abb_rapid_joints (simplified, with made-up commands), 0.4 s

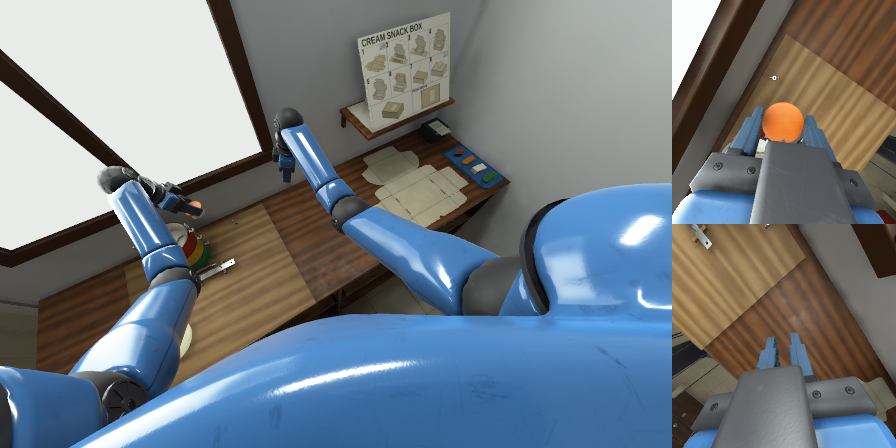R joints -18 47 61 11 -101 -58, 669 15 317, 6 21 -98, 98 -20 1, 20. L joints 21 36 75 20 -104 -67, 643 356 286, 22 -28 -94, -79 -62 0, 57. Torso joints 825. Base. Camera 95 -16 933, 48 -13 -87, -25 -97 0
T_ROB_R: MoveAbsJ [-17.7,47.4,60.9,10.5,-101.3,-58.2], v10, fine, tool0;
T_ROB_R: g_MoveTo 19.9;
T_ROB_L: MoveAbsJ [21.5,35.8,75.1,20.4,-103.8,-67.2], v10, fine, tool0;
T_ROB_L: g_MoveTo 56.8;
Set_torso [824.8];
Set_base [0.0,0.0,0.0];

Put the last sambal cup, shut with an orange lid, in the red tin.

T_ROB_R: MoveAbsJ [-17.7,47.4,60.9,10.5,-101.4,-58.2], v10, fine, tool0;
T_ROB_L: MoveAbsJ [30.8,42.3,63.7,21.2,-108.1,-92.6], v300, fine, tool0;
T_ROB_L: g_MoveTo 47.0;
